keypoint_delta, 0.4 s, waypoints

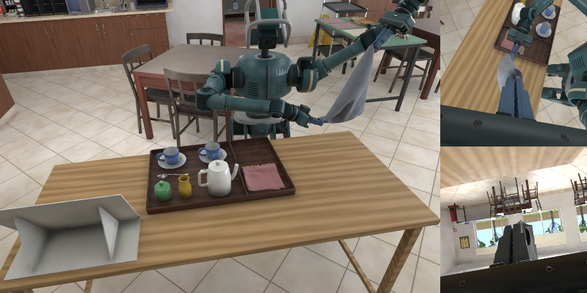R 392 620 1080, 90 41 12, -16 6 99, 2. L 573 321 1128, -61 77 -18, -28 0 96, 2. Base. Camera 863, -2 56 83, 100 4 0

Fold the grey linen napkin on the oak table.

R492454517476543479476546487 L534526505498501504501501496 B500500500
